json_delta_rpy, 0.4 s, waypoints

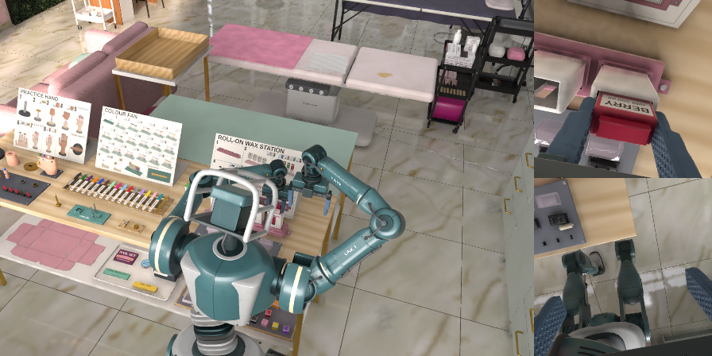R 311 -166 390, 0 0 -100, 0 -100 0, 110. L 545 9 122, 2 0 -100, 0 -100 0, 49. Base. Camera -857 -374 1466, 74 23 -63, 32 -95 4

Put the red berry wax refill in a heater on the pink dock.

{"right": {"position": {"x": -0.2, "y": -0.1, "z": 0.1}}, "left": {"position": {"x": 0.1, "y": 0.1, "z": -2.1}, "rotation": {"roll": 0.0, "pitch": -0.1, "yaw": 0.0}, "grip": 0.38}}
